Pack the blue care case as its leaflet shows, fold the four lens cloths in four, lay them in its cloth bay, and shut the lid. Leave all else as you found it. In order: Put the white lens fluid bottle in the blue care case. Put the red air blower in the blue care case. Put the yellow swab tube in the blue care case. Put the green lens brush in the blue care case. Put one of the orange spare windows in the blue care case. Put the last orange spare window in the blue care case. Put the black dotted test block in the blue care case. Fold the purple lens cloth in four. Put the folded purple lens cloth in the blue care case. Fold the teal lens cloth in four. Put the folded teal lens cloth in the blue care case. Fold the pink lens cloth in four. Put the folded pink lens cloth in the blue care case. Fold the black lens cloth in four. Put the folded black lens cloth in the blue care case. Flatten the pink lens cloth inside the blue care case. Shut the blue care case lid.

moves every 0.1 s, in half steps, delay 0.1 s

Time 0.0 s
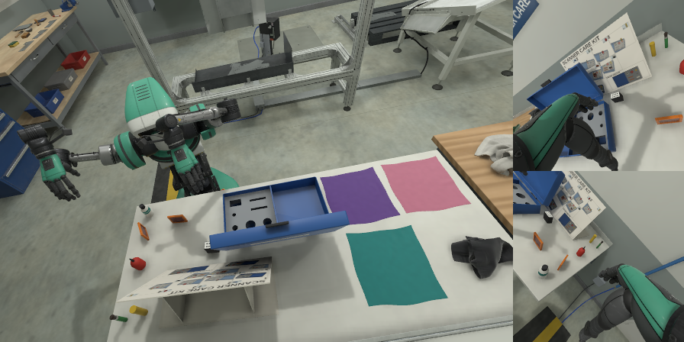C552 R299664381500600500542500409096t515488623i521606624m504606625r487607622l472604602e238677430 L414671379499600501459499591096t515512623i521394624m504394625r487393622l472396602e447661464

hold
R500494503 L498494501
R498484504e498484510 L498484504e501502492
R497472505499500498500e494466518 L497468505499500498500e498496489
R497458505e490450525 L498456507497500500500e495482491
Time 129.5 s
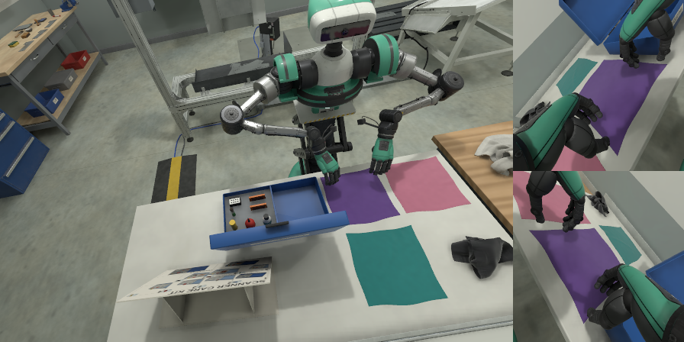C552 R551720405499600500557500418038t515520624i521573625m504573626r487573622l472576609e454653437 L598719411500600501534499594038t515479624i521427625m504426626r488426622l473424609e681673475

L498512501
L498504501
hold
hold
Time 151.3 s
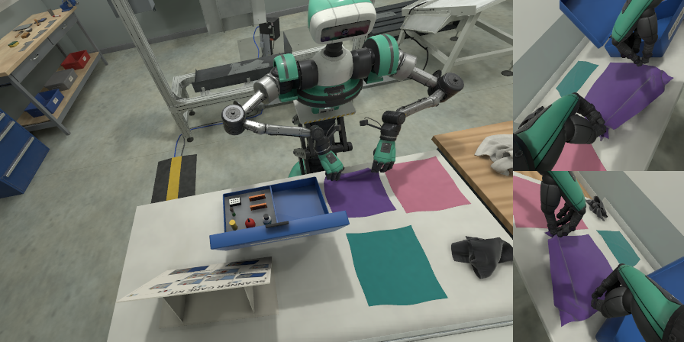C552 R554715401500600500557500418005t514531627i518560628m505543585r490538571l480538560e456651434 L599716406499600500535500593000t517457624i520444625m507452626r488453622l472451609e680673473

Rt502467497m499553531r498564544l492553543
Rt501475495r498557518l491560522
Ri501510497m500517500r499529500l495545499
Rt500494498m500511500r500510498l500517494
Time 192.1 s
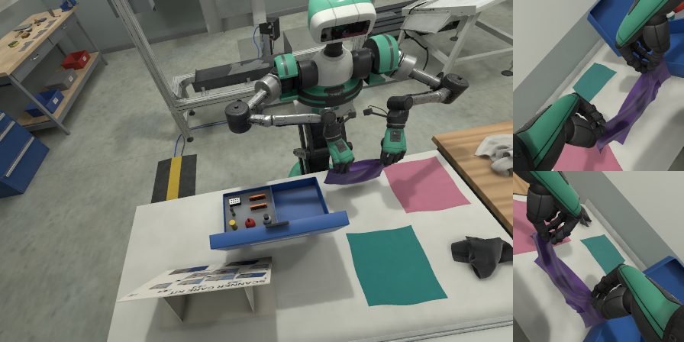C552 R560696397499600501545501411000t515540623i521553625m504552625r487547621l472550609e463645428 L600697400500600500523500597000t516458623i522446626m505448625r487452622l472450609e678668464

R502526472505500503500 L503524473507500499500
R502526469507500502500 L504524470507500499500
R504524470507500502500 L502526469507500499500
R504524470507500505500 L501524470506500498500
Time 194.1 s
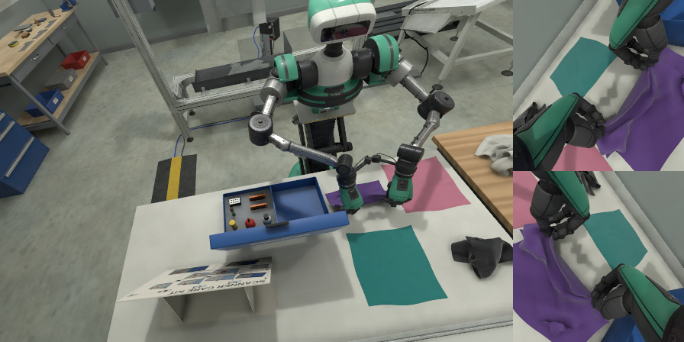C552 R563721367487596524544527414000t515541623i521553626m504552625r487547621l472550609e486654417 L603722370506596527522473594000t516458623i522446626m505448625r487452622l472450609e658675446

R502516475504502502500 L503516473504500499500
R501514480504502502500 L501514480504500499500
R501506489 L499508490
L500502497
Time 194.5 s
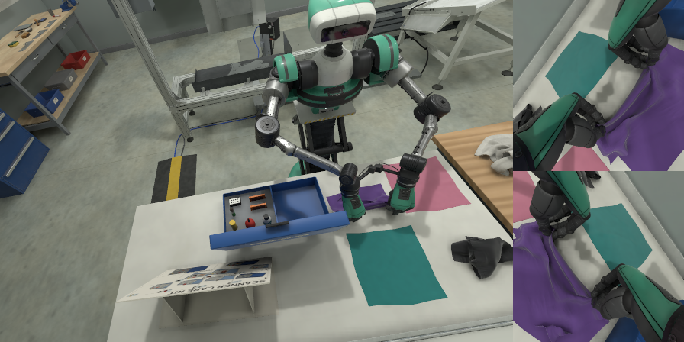C552 R564725362485595528543531415000t515541623i521553626m504552625r487547621l472550609e490655416 L604726366507595530522469592000t516458623i522446626m505448625r487452622l472450609e654675443

hold
hold
L501500502496500501500
L501500502491500502500e515498508
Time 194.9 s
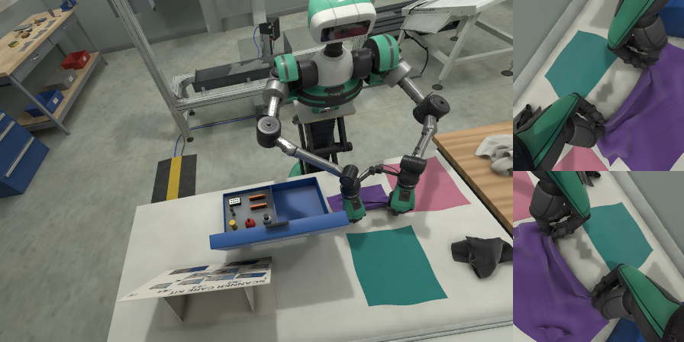C552 R564724362486595527543531415000t515541623i521553626m504552625r487547621l472550609e490655416 L604725366507595530522469593000t516458623i522446626m505448625r487452622l472450609e654675443

L501500502490500503500
L500500503489502502500
L500502503489502502500
L501500502489502502500
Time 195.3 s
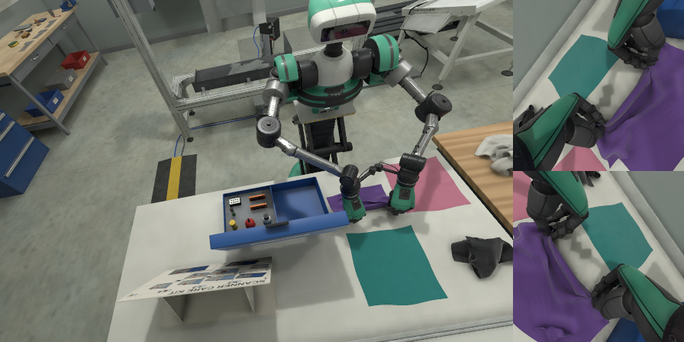C552 R564724362485595527543531415000t515541623i521553626m504552625r487547621l472550609e490655416 L604726366506597523523477594000t516458623i522446626m505448625r487452622l472450609e658675446

L501500502490500503500
L500500503490500503500
L500502503490502503500
L500500503487502503500
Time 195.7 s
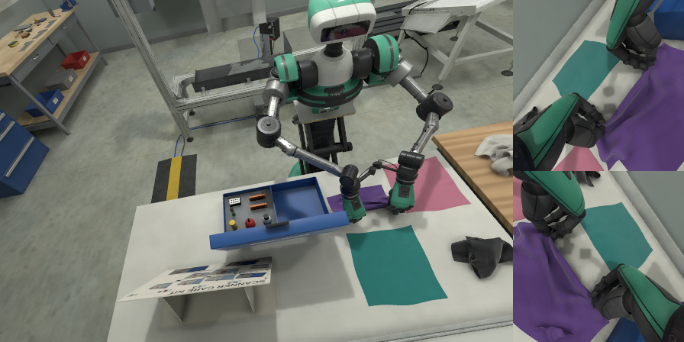C552 R564724362486595527543531415000t515541623i521553626m504552625r487547621l472550609e490655416 L604726366504599515524484596000t516458623i522446626m505448625r487452622l472450609e660676449

L503502503487502503500
L501502502490502503500
L501502502490502503500
L500502503489500502500
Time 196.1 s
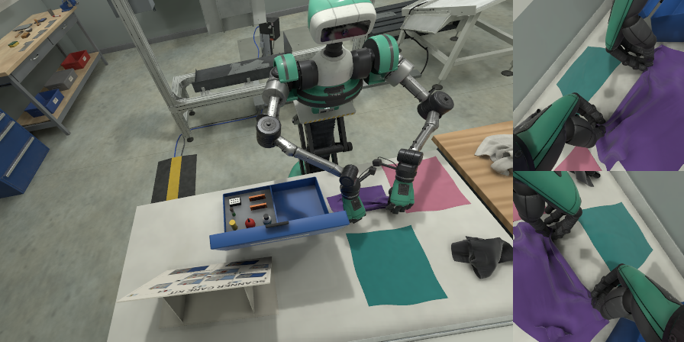C552 R564724362486595527543531415000t515541623i521553626m504552625r487547621l472550609e490655416 L604727366502600507526493596000t516458623i522446626m505448625r487452622l472450609e663678452

L500502503489500502500
L500502503488500505500
L503504503488500505500
L501504504490500503500
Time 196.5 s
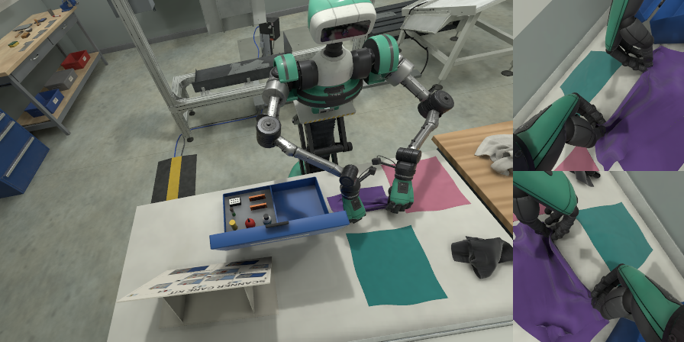C552 R564724362486595527543531415000t515541623i521553626m504552625r487547621l472550609e490655416 L604727366499600499526501597000t516458623i522446626m505448625r487452622l472450609e666679455

L500504503491500502500
hold
L500500500497500500500
hold
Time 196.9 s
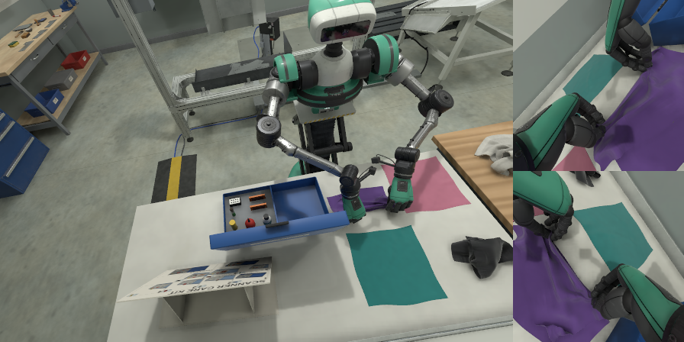C552 R564724362485595527543531415000t515541623i521553626m504552625r487547621l472550609e490655416 L604728366498600494526507596000t516458623i522446626m505448625r487452622l472450609e666680457

hold
L497500503
L494500505t500497498i499502498m499495500r499492501l498492502
L491500508500502500500t500515501i499485500m499484501r499477501l497480502
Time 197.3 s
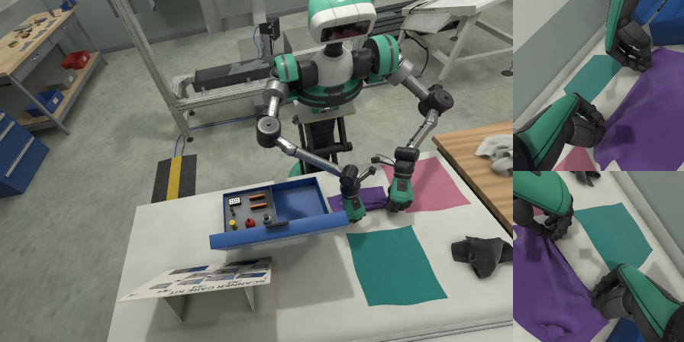C552 R564724362485595527543531415000t515541623i521553626m504552625r487547621l472550609e490655416 L604728366498600493526507596000t516458623i522446626m504447625r487451622l472449610e666680457

L492500509t499528502i499477501m500474501r500469500l500472500
L492500509t500528502i500481501m500480501l502477499
L492500509t500520500i500486499m500486499l502486498
L492502509500502500500t500513499m500494499r501495499l501493499
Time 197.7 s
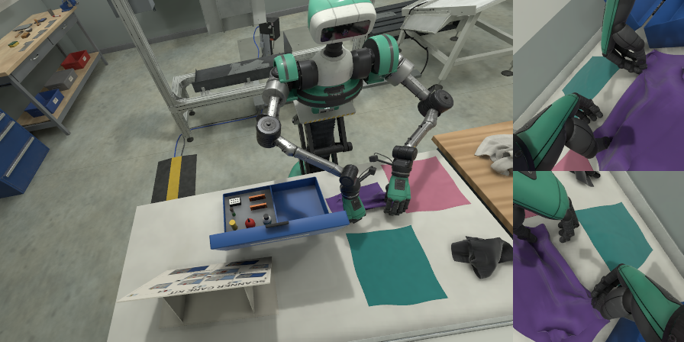C552 R564724362485595527543531415000t515541623i521553626m504552625r487547621l472550609e490655416 L602727368498600493526507596047t515484624i521424626m504422626r487420622l472419610e667680458

L492502507t500509500m500497500
L492502507t500506500i500498500
L492502509
L492502509500502500500t501501500
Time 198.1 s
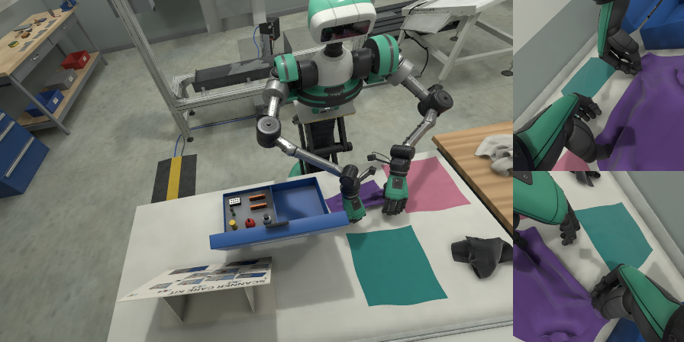C552 R564724362485595527543531415000t515541623i521553626m504552625r487547621l472550609e490655416 L600727369498600493527507596058t514492624i521419625m504419625r488418622l472416610e666681458

L494502508t501500500
L494502508t502499500
L492502509t502498500
L491502508500502500500t502498500
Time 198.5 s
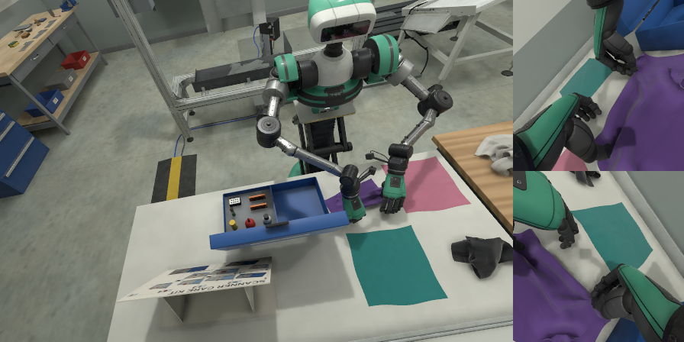C552 R564724362485595527543531415000t515541623i521553626m504552625r487547621l472550609e490655416 L599727371498600493528507596057t515491624i521419625m504419625r488418622l472416610e667681458

L492500507t502498501
L495500504t501498501
hold
Lt501498500
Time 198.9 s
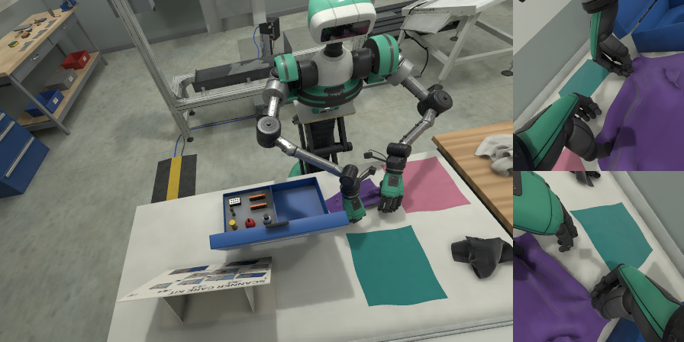C552 R564724362485595527543531415000t515541623i521553626m504552625r487547621l472550609e490655416 L598727372498600494529507595054t515488624i521419625m504419625r488418622l472416610e666681458

hold
L500500500
L498492501497504503500
L498480504494506502500
L500472506491508502500t500499500
L502472509491510502500t499500500
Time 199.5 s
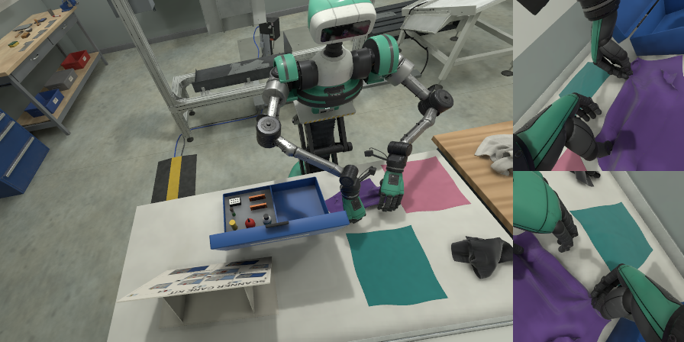C552 R564724361485595527543531415000t515541623i521553626m504552625r487547621l472550609e490655416 L598724373497599490532510594054t516487624i521419625m504419625r488418622l472416610e668680459

L503478513494512502500
L507486518494512502500
L507492520494512502500e524484522
L510498523495512504500
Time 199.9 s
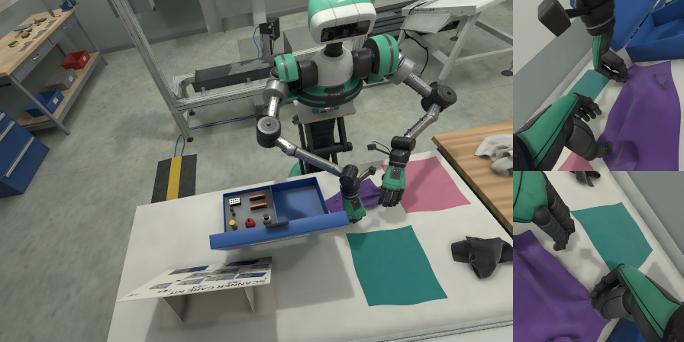C552 R564724362486595527543531415000t515541623i521553626m504552625r487547621l472550609e490655416 L599721376494599486540515590054t515487624i521419625m504419625r488418622l472416610e672678463

L511498525495512504500
L509498526495512504500
L508498525493510504500
L508498525493510504500
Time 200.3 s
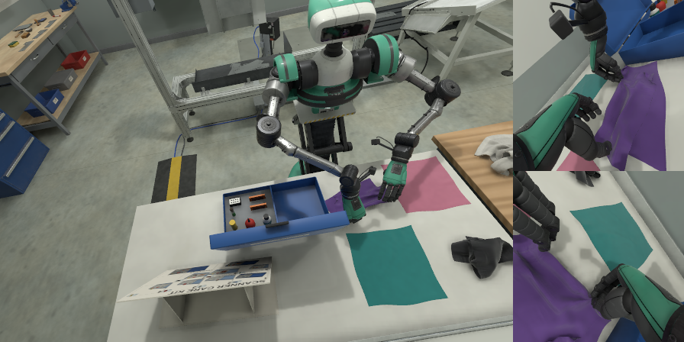C552 R564724362485595527543531415000t515541623i521553626m504552625r487547621l472550609e490655416 L600721381490598482547521586054t515487624i521419625m504419625r488418622l472416610e677675469

L509500526494512502500
L510502523495512504500
L506510516495510504500
L503520510497508503500
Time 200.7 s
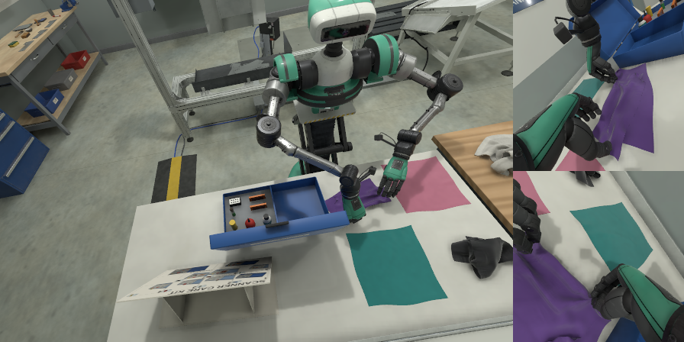C552 R564724362485595527543531415000t515541623i521553626m504552625r487547621l472550609e490655416 L602721385486597479553525581054t515487624i521419625m504419625r488418622l472416610e680673474

L501522504498506501500
L500518503498504501500
L498510501
hold
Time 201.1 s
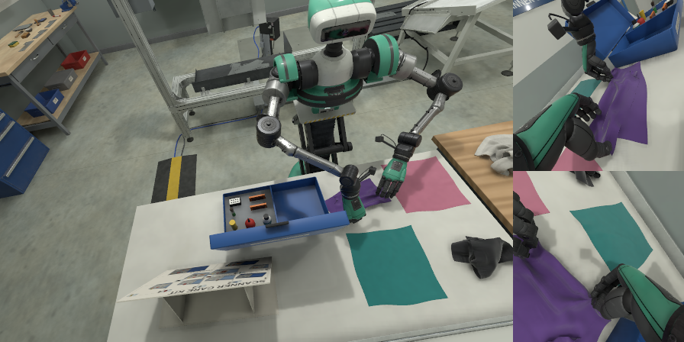C552 R564724362485595527543531415000t515541623i521553626m504552625r487547621l472550609e490655416 L602725386485597479555526579054t515487624i521419625m504419625r488418622l472416610e680674475

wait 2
L499500498
L497502497
L497504497
L499504498
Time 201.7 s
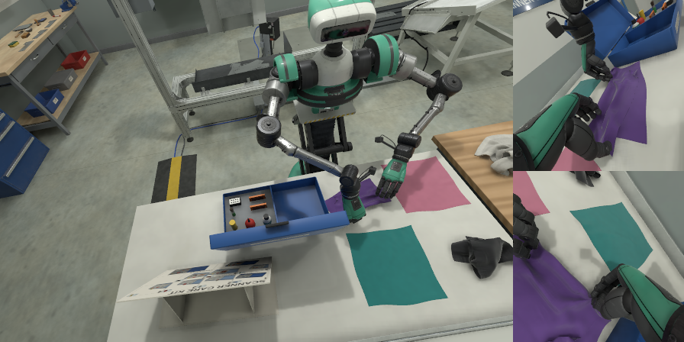C552 R564724362485595527543531415000t515541623i521553626m504552625r487547621l472550609e490655416 L602725385485597479555526579054t515487624i521419625m504419625r488418622l472416610e680674475

hold
L500502500
L497502505t500501500
L494502511
L492502515
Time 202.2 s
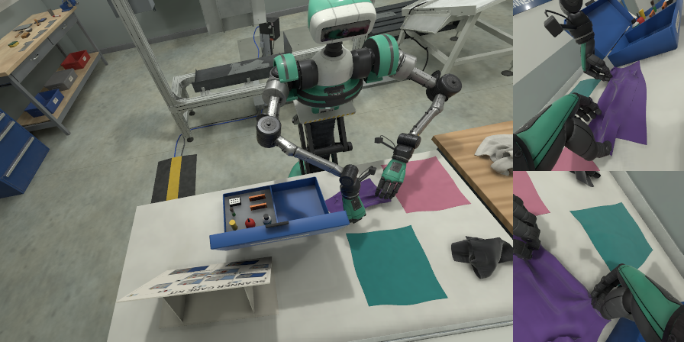C552 R564724362485595527543531415000t515541623i521553626m504552625r487547621l472550609e490655416 L601726386485597479555526579053t515487624i521419625m504419625r488418622l472416610e680675475

L490502516
L490502516t501502500
L490502516
L490502519
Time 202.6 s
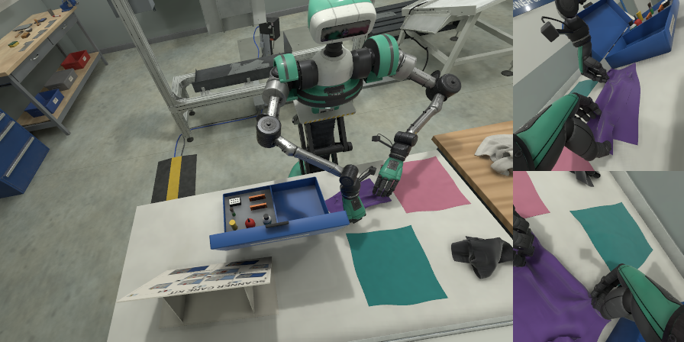C552 R564724362485595527543531415000t515541623i521553626m504552625r487547621l472550609e490655416 L599726389485597479555526579053t514487624i521419625m504419625r488418622l472416610e680675476

L489502518
L489502518t501502500
L487502516
L487502516t502503501
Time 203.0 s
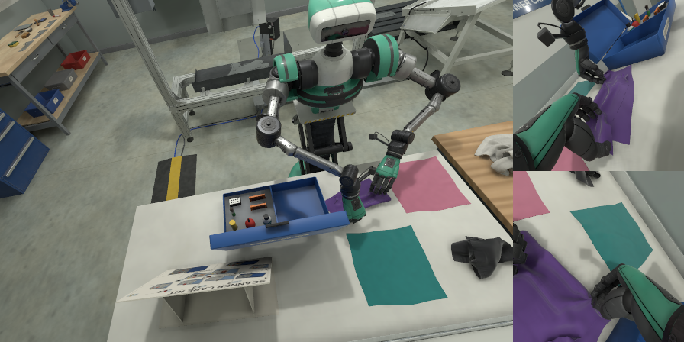C552 R564724362485595527543531415000t515541623i521553626m504552625r487547621l472550609e490655416 L597726392485597479555526579053t514487624i521419625m504419625r488418622l472416610e680676477

L487502516
L487502516
L490502513t502503500
L494502508
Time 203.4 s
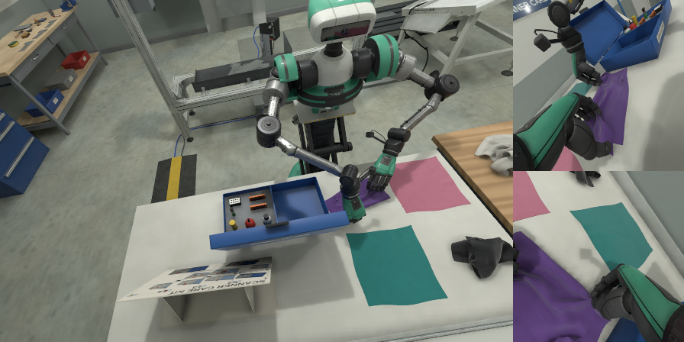C552 R564724362485595527543531415000t515541623i521553626m504552625r487547621l472550609e490655416 L595725395485597479555526579054t515487625i521419625m504419625r488418622l472416610e680677478

hold
hold
L498496501
L498490501
L500486500t501500500
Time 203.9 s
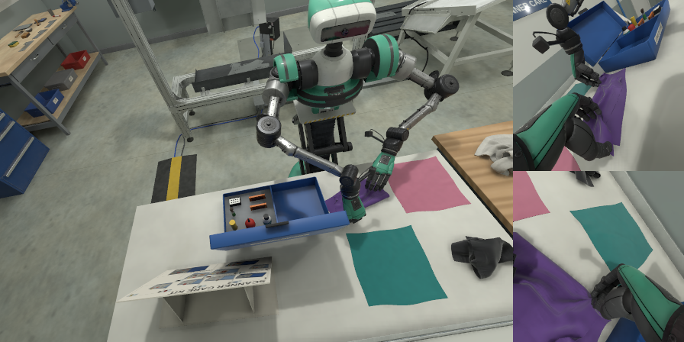C552 R564724362485595527543531415000t515541623i521553626m504552625r487547621l472550609e490655416 L594725396485597479555526579056t516489625i521419625m504419625r488418622l472416610e680677478

L499484498t499499500
L495488497t499498500
L489492496
L488496495
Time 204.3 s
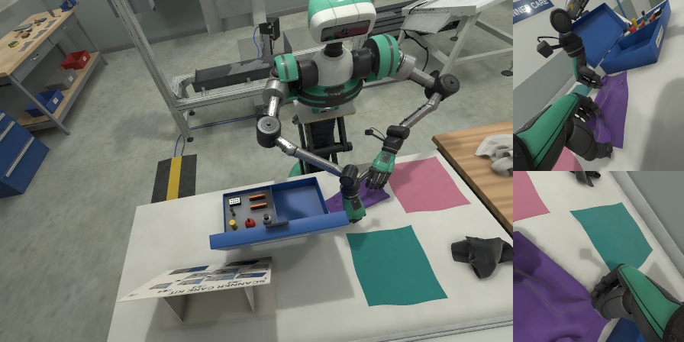C552 R564724362485595527543531415000t515541623i521553626m504552625r487547621l472550609e490655416 L593723395485597479555526579055t516489625i521419625m504419625r488418622l472416610e680677477

L486498493
L488500495
L489504496
L493508498
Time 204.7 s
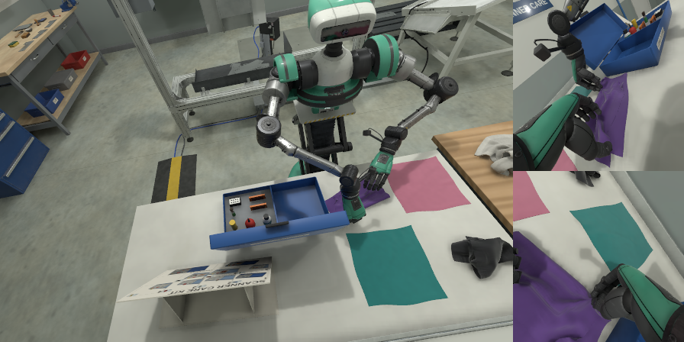C552 R564724362485595527543531415000t515541623i521553626m504552625r487547621l472550609e490655416 L591722394485597479555526579054t515488625i521419625m504419625r488418622l472416610e678678475

L496512498
L499514498
L500512500
L500508500
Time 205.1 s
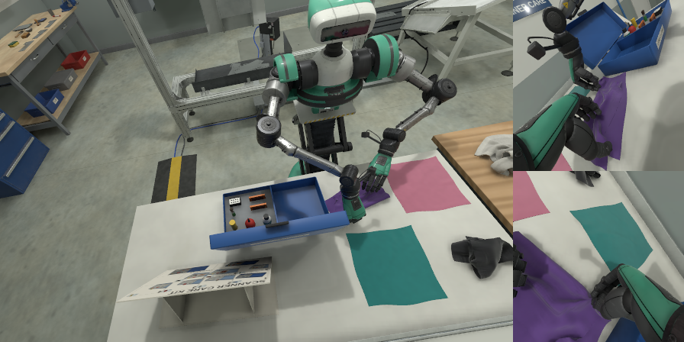C552 R564724362485595527543531415000t515541623i521553626m504552625r487547621l472550609e490655416 L590725394485597479555526579054t515488625i521419625m504419625r488418622l472416610e677680475

R501500502 L500502500
R507500502499500498500 L507500502
R513500502 L514500504
R518500503497500500500 L518500503
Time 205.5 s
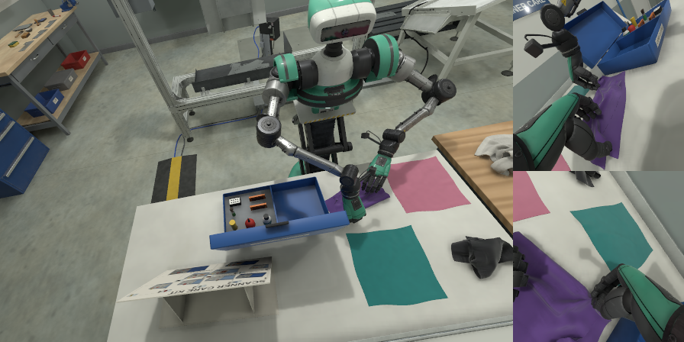C552 R565724362486595527543530415000t515541623i521553626m504552625r487547621l472550609e491655415 L591725394485597479555526579054t515488625i521419625m504419625r488418622l472416610e678679476

R520500504496500498500 L521500503
R521500506 L521500503t499500500
R520500504496500498500 L520500504
R520500504 L520500504
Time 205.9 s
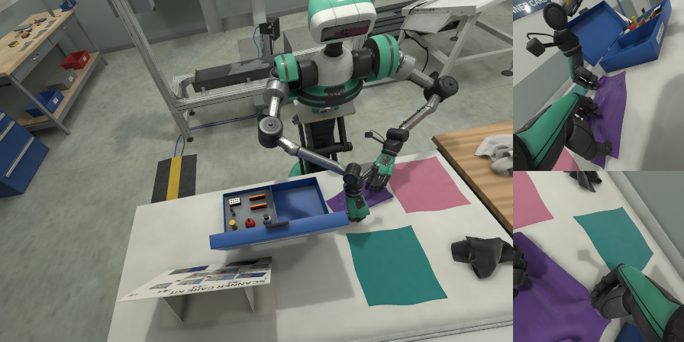C552 R569725363487596525543528414000t515541623i521553626m504552625r487547621l472550609e493656415 L595725394485597479555526579054t515487625i521419625m504419625r488418622l472416610e680677478

R520500504496500498500 L520500504t500501499
R520500504 L520500504
R520502504497500497500 L518500506
R518500503 L517500504
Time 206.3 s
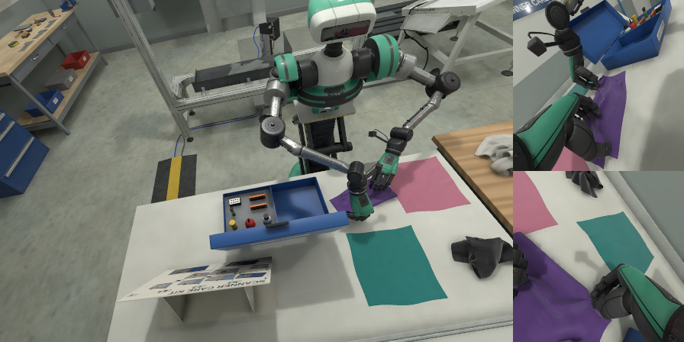C552 R573725363488597523543526414000t515541623i521553626m504552625r487547621l472550609e495656415 L599726395485597479555526579054t515488624i521419625m504419625r488418622l472416610e682674481

R515500503497500500500 L515500503t500500501
hold
hold
hold
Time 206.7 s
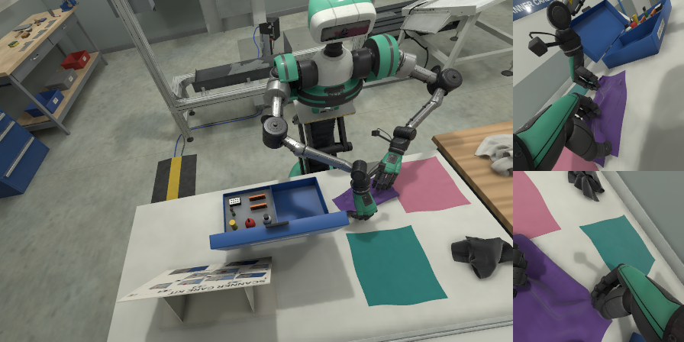C552 R575725364488597521543524413000t515541623i521553626m504552625r487547621l472550609e496656415 L601725396485597479555526579053t515487625i521419625m504419625r488418622l472416610e683673482

Rt502514495r500501501
Rt501506498i499498499m500502500r499507501l499506501
Rt500491500i500512500m500513500r499516501l498518501 Lt500501500
Rt500480501i500516500m500521500r500527502l500525500
Rt500478502i500519500m500517501r500518500l501518499
